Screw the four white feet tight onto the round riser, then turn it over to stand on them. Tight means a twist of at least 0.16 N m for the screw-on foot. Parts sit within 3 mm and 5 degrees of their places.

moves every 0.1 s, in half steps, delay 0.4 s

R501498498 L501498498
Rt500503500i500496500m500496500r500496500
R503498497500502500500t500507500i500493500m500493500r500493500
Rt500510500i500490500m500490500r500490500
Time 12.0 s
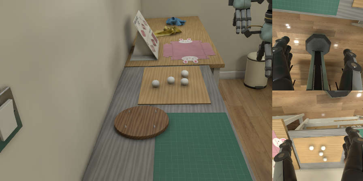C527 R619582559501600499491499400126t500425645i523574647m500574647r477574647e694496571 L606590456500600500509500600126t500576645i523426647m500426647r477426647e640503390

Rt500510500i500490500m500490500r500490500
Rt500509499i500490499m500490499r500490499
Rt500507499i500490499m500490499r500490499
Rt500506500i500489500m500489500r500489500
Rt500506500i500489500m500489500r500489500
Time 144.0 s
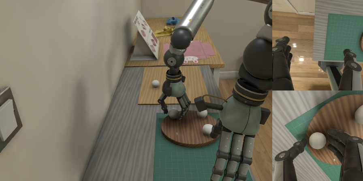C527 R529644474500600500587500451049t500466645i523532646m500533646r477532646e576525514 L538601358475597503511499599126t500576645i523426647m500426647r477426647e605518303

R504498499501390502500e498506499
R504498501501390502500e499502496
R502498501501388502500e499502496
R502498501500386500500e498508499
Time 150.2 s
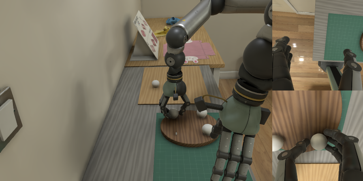C527 R530645474500600500400500492047t500471645i523525646m500535647r477527646e577546525 L538601358475597503511499599126t500576645i523426647m500426647r477426647e605518303

R501498502500382500500i500501500m500497500e497474484
R501498502501382502500
R501498502501380502500e497470476
R502498501502382501500
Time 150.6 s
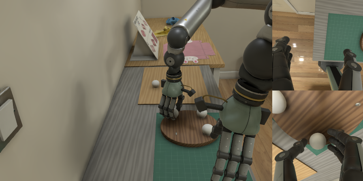C527 R529645474500600500442500419052t500466645i523532647m500535647r477532646e576539522 L538601358475597503511499599126t500576645i523426647m500426647r477426647e605518303

R500498500502380501500
R500498500500380500500e499468469
R502498499500384500500
R502498499501384502500e498492488
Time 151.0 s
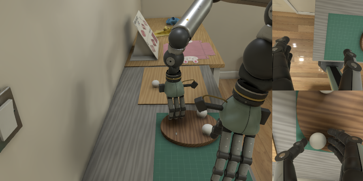C527 R529645475500600500516500401050t500466645i523532647m500533647r477533646e576532519 L538601358475597503511499599126t500576645i523426647m500426647r477426647e604518303

R502498501501388502500e497512503
R502500501501388502500e498506499
R502500501502388501500e498502494
R502498499502386501500e497508497
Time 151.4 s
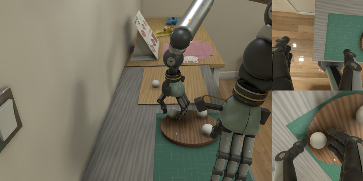C527 R528644474500600500592500460050t500466645i523532647m500533647r477533646e576525513 L538601358475597503511499599126t500576645i523426647m500426647r477426647e605518303

R504498499500388500500e498508499
R504498501500386500500e498500494
R502498501501388502500e498500494
R502498501501388502500e499502496
